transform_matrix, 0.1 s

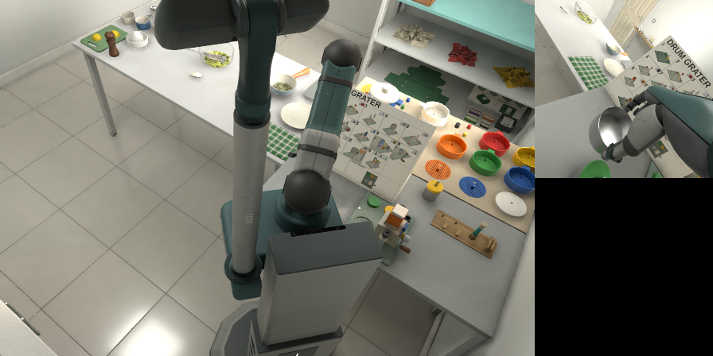R 445 -182 1012, 0 0 -100, 89 -46 0, 51, tips 15 1 125, 15 90 125, 6 45 63. Base. Camera -472 267 2150, 60 -19 -78, -21 -98 7
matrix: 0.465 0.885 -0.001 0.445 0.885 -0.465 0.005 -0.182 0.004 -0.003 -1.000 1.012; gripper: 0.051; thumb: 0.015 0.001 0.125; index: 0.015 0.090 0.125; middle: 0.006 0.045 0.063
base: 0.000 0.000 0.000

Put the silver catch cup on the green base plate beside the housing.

matrix: 0.592 0.806 -0.002 0.408 0.806 -0.592 0.007 -0.236 0.004 -0.005 -1.000 1.016; gripper: 0.036; thumb: 0.015 0.012 0.125; index: 0.015 0.080 0.126; middle: 0.006 0.044 0.063
